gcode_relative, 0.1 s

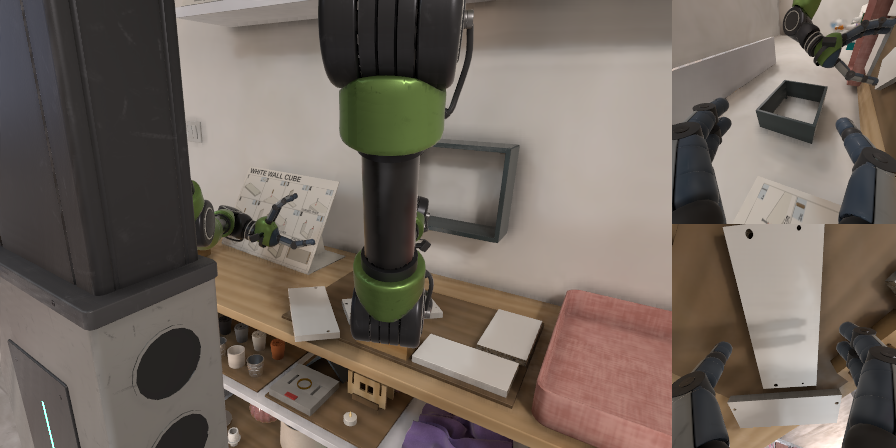R 562 -5 849, 0 0 -100, -72 -69 0, 118, tips 0 -68 145, 12 67 146, -12 67 146. L 567 288 971, 25 -88 40, 13 -38 -92, 118, tips 0 68 145, 12 -67 147, -12 -67 147. Base. Camera -293 -414 1314, 79 54 -30, 57 -82 1

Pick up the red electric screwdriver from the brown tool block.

T1 G91 G1 X-3.4 Y-9.2 Z1.0 A0.3 B-1.0 C-0.5 S95.0
T1 M100 (thumb) 0.0 3.5 0.0
T1 M100 (index) 0.0 -3.5 0.0
T1 M100 (middle) 0.0 -3.1 0.0
T2 G91 G1 X-1.8 Y7.9 Z6.7 A2.2 B0.0 C1.0 S95.6
T2 M100 (thumb) 0.0 -3.2 0.0
T2 M100 (index) 0.0 3.1 0.0
T2 M100 (middle) 0.0 3.2 0.0
